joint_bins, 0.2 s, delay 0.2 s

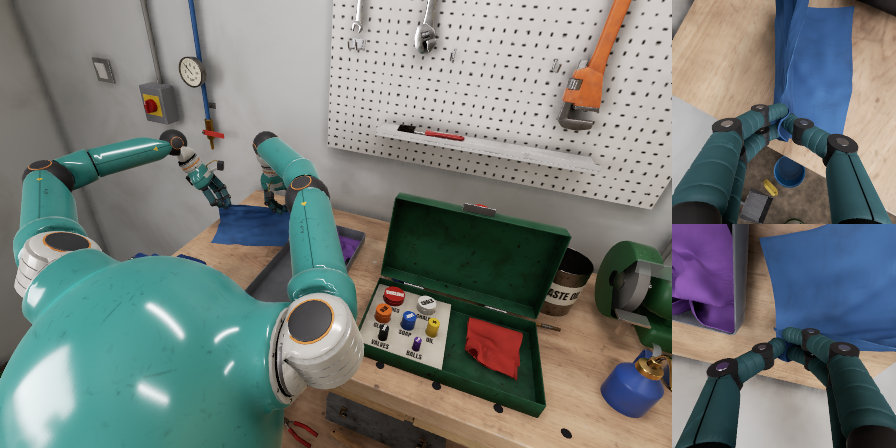R joints 124 7 -89 30 97 -83 -55, 638 89 84, 24 -6 -97, -22 97 -12, 0, tips 0 -7 143, 12 7 145, -12 10 145. L joints 88 79 -59 88 -71 69 -132, 590 269 84, 23 -42 -88, -93 -35 -7, 0, tips 0 5 143, 12 -4 145, -12 -4 145. Torso joints 426. Base. Camera -237 -329 665, 81 22 -55, 30 -95 5

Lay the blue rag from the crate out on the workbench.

127 138 128 152 126 129 142 0 128 128 128 128 128 128 128 128 128 122 134 128 142 127 121 134 0 128 128 128 128 128 128 128 128 128 128 128 128 128
